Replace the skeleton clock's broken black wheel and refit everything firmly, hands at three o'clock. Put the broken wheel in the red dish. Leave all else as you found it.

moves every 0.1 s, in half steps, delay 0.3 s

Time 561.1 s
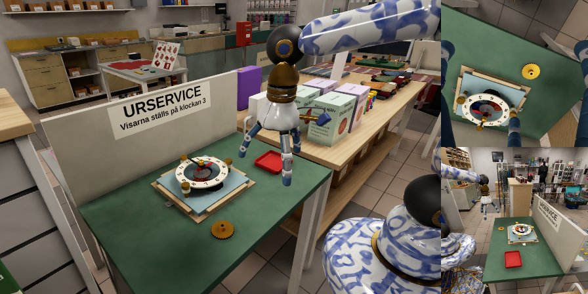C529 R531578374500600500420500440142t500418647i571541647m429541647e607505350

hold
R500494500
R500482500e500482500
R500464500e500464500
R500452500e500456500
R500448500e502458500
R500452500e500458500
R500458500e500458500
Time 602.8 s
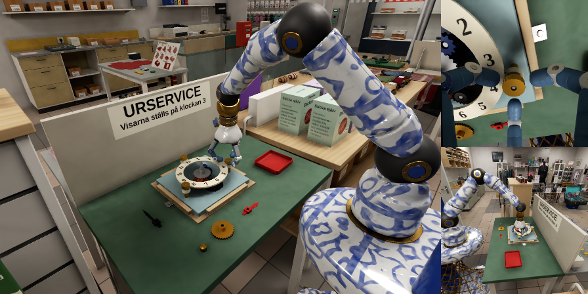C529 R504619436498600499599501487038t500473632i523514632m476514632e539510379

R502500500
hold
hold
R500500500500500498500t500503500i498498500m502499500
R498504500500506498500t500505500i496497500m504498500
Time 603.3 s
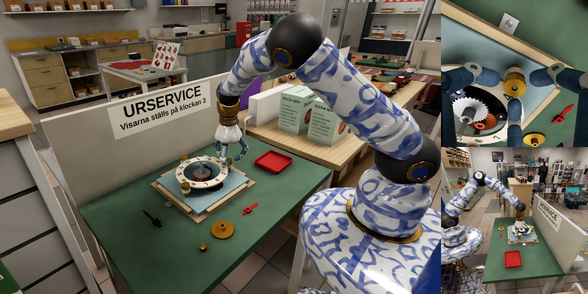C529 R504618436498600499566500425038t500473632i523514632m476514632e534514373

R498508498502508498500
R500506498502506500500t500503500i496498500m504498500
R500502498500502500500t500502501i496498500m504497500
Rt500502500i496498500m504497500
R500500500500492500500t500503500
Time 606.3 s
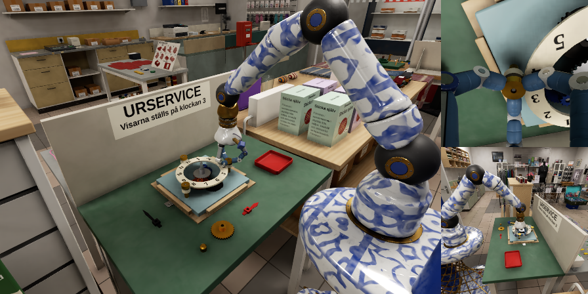C529 R504619436499600500400499507019t500481631i515509631m485508631e556507400

R502502500498394500500
R502502500500394502500
R502502500500394502500
R502500500500394500500
R500502502500396500500
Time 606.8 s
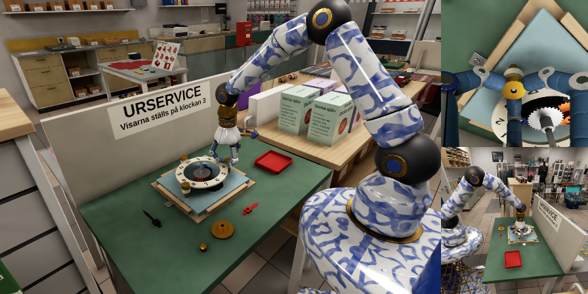C529 R504619435500600499447499415019t500481631i515509631m485508631e561508407

R500502502498396502500
R500500502498394502500
R500502500500394502500
R498502500500402502500
R498502500500438500500i493491494
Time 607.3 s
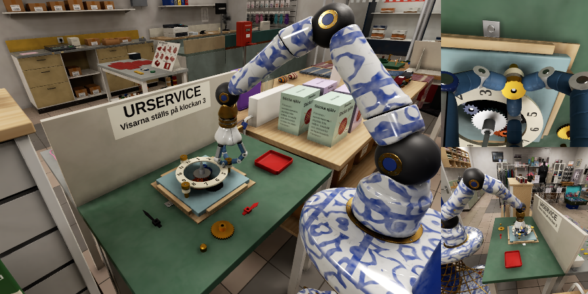C529 R504619435500600500541500409019t500481631i515509631m485508631e566511413

R498502500498476500500
hold
hold
R500500500500500500500
hold
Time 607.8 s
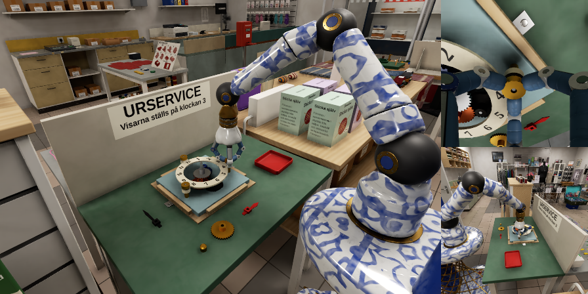C529 R504619436500600500589500455019t500481631i515509631m486508631e570514418

hold
hold
R500500500500500500500
hold
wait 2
Ri493493495m506495495
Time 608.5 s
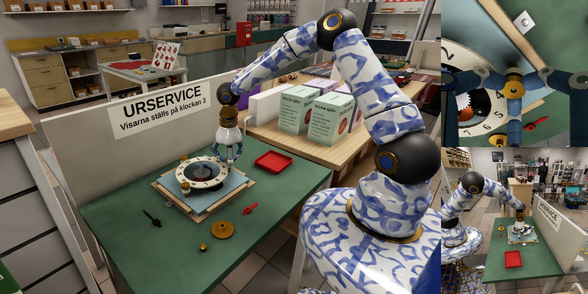C529 R504619435499600500590500456019t500481631i515508631m486508631e570513418

R498500500500506500500t500503499i496496498m503497498
R498500500500516500500t500499500i499500500m501500500
R498502500498532500500i501500500m499500500
R498502500498548500500t500498500i501501500m499500500
R498502500500576500500t500498500i502501500m498500500
R500500500500602498500t500497500i503502500m497501500
R500498500500612498500t500495500i506504500m493504500
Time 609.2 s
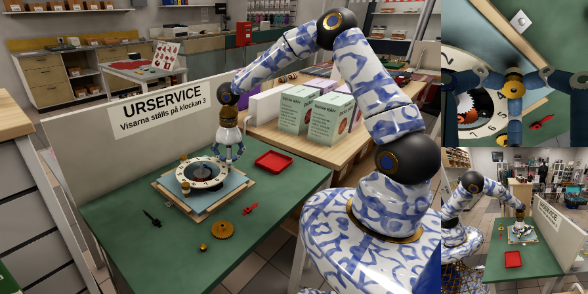C529 R504619435499600499584500445022t500480631i517509632m485509631e570513417

R500498500500614498500t500496501
R500498500500616498500t500497501i503502501m495503501
R500500500500616498500i501501501m498501501
R500500500500614498500
R500498500500614498500
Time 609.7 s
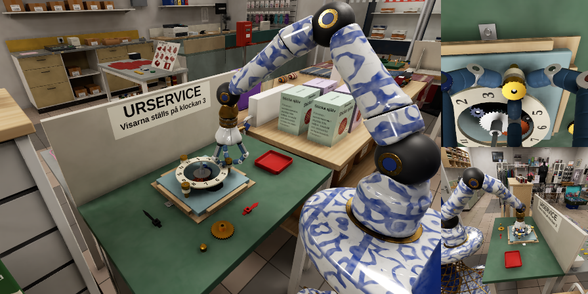C529 R504619436499600500510500400034t500475632i522512632m479512632e565509411

R500498500500614498500
R500500500500614500500
R500500502500614500500
R502498502500614498500
R500498500500614498500
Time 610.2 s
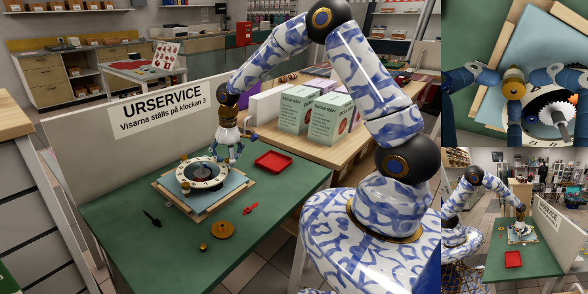C529 R504619435499600499417499444037t500473632i523513633m477513633e559507404

R500500500500616498500
R500500500500616500500
R500500500502614500500
R502498500502614498500
R502498500500614500500
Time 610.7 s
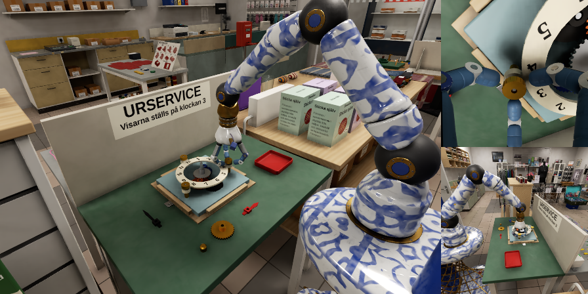C529 R504619436499600499411500546037t500473632i523513633m477513633e553506397

R500500500500614500500
R500500500500614500500
R500498500500614500500
R500498500502614500500
R500498500502614500500
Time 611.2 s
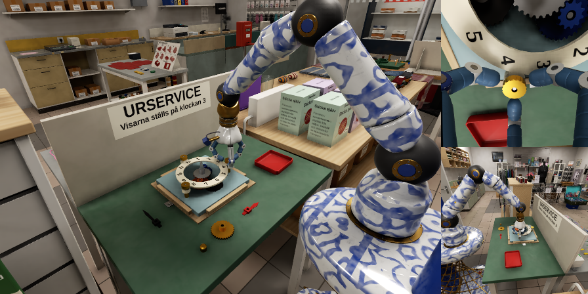C529 R504619436499600499488500599037t500473632i523513633m477513633e548507390

R500500500500614500500
R500500500500614500500
R500498500500614500500
R500498500502616500500
R500500500502616500500
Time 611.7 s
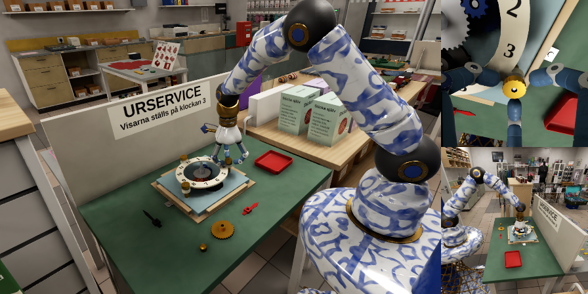C529 R504619435499600499587501550037t500473632i523513633m477513633e542509384

R500498500500614500500
R500498500500606500500
R500498500500566500500
R500500500500524500500
hold
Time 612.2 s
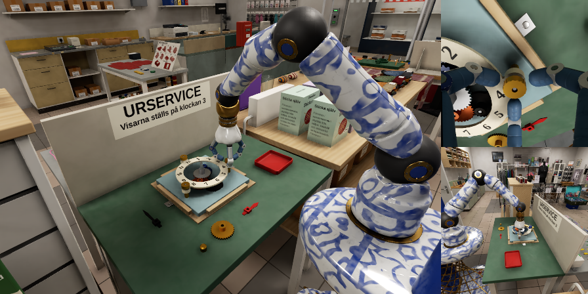C529 R504619435499600499585500447037t500473632i523513633m477513633e536512376

R500500500
R500500500500500500500t500504500i498499500m502499500
R500502498500504500500t500506500i496498500m504498500
R500502498500508500500i496498500m504498500
R500502498500506500500t500503500i496497500m504497500
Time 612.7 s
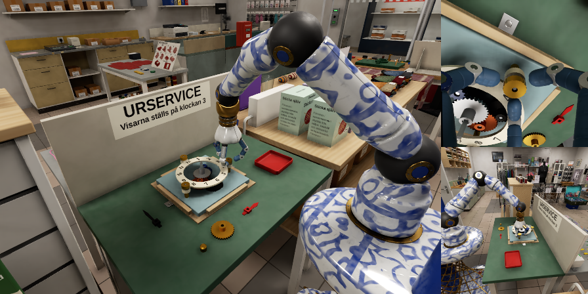C529 R504619436499600499566500424037t500473632i523513633m477513633e534513374

R500500500t500502500i496497500m504497500
Rt500502500m504498500
R500500500500494500500t500500499i498499499m502499499
R500500500500456500500t500504497i492496495m508496495
R500500500500416500500t500506496i490495493m509495493
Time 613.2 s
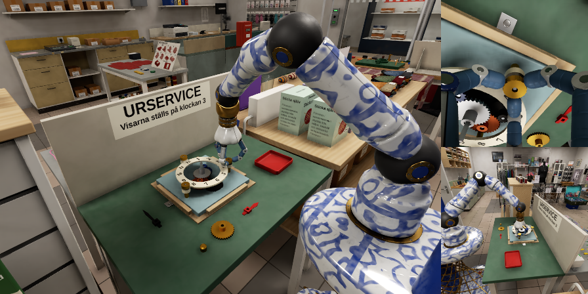C529 R504619435499600499562500422024t500480632i518510633m482510633e534514374

R500500502500398500500i490494493m509495494
R500500502500396500500t500506497i489493493m510495493
R500500500500394500500i489492492m512495493
R500500500500394500500t500507496i488492491m513495492
R500500500500394500500t500508496i488491491m514494491
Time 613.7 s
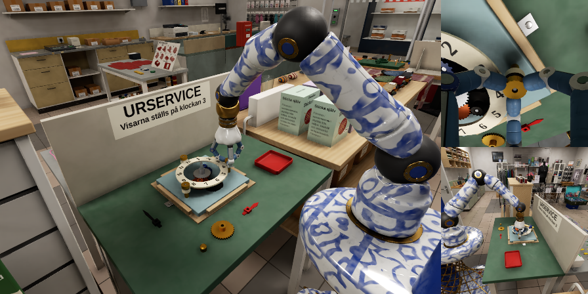C529 R504620435499600499593501462020t500482631i515510632m484508631e537512378

R500500500500394500500t500507496i488492491m513495492
R500500500500394500500i489492492m512495492
R498500500500394500500t500506497m512495493
R498502500500394500500i490493493m511496493
R498502500500394500500t500505497
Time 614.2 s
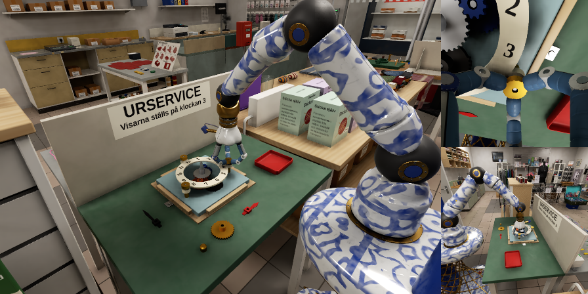C529 R504619435499600500577501564020t500482631i515510632m484508631e543508384

R500502500500396500500
R500502500500396500500
R500502498498394500500
R498502498498392500500
R500502498500394500500
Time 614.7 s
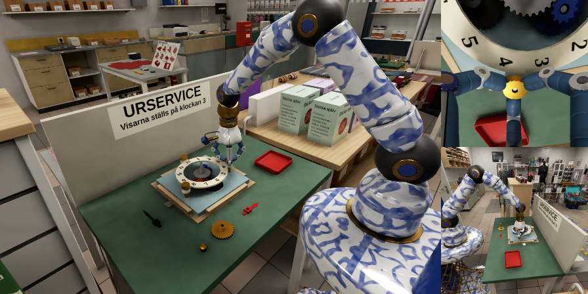C529 R504619435499600500489500599020t500482631i515510631m484508631e549507390

R500502498500396500500
R500502498500396500500
R500502498500394500500
R499502496500394500500
R499502496500394500500
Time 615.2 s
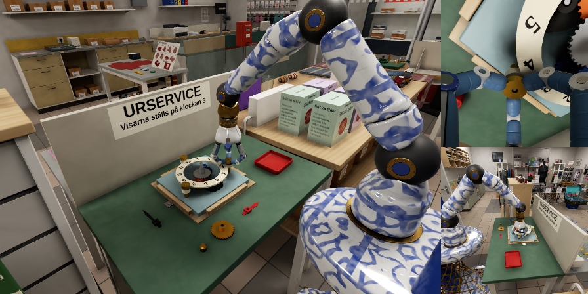C529 R504619436499600500411499545020t500482631i515510631m484508631e554506397

R500502498500394500500
R502502498500394500500t500506497i490492493m513497493
R502502498500394500500
R502502498500394500500
R502502498500394500500
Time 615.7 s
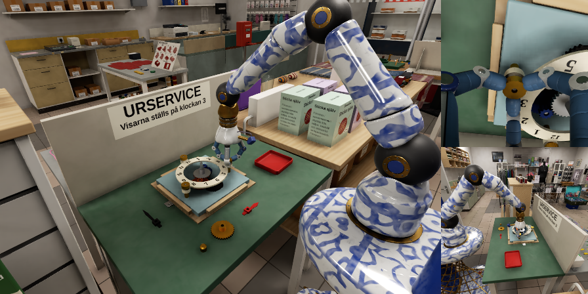C529 R504619436499600500413499451020t500481631i515509631m484507631e559507403

R502502498500394500500
R502502498500394500500
R502502500500394500500i490493493m511498494
R502502500500394500500
R500502500498394502500
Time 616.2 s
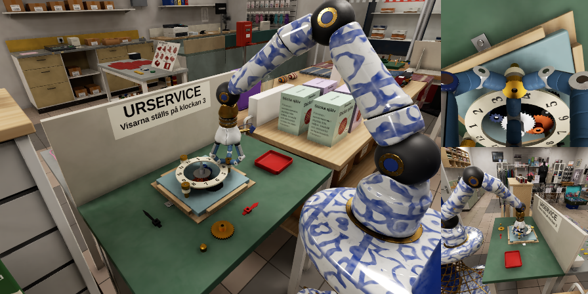C529 R504619436499600501484500401020t500481631i515509631m485508631e564509409

R500502500498394502500i490494494m510497494
R500500500500402502500
R500498500500440500500i490495494
R500496500500478500500
R500496500t500504498i492496495m507498496
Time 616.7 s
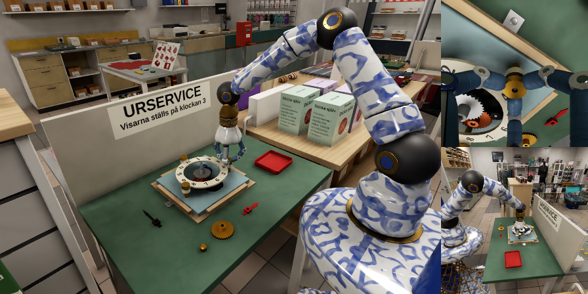C529 R504619436498600500580501439020t500481631i516508631m485509631e570512417

Rt500502499i494497497m505499497
hold
Ri493497496
R500496500m506498497
R500480500
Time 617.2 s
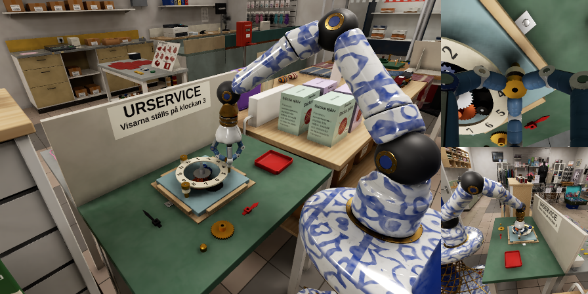C529 R504618436498600500589501455020t500481631i516509632m485509631e571514419

R498462498500506498500
R490456487500530498500t500503498
R477458469498558498500
R457468439500582498500i492496495m506498496
R442482413500600498500t500504498i490495494m508497495
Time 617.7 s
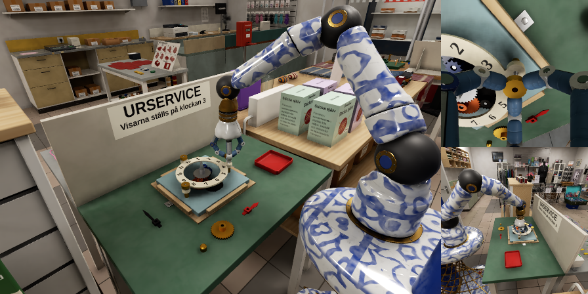C529 R504613435499600500587501451020t500481631i516509632m485509631e572512417

R431496398500604498500t500505497i489494493m509496494
R429504395500602498500t500506497m510496494
R427510393500600500500i489494493
R427514393500598500500
R429520395500596500500i489495493m509496494
